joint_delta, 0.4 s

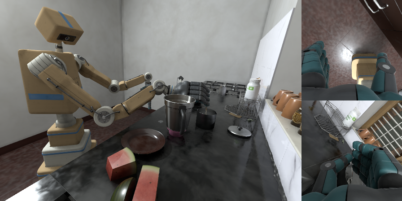R joints 45 17 80 -19 -48 78, 861 -336 987, 94 -28 -19, -8 -71 70, 0, tips 0 -11 179, 43 13 183, 14 13 183, -14 13 183, -43 13 183. L joints 51 15 67 17 -113 100, 653 242 764, 0 0 -100, 0 -100 0, 156, tips 0 97 180, 43 -93 183, 14 -93 183, -14 -93 183, -43 -93 183. Torso joints 397. Camera 402 -983 1201, 21 93 -31, 98 -21 3

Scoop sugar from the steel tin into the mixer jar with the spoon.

R574473409449451379500t500513494i500493497m500491496r500493497l500491496 L499500501500499500500
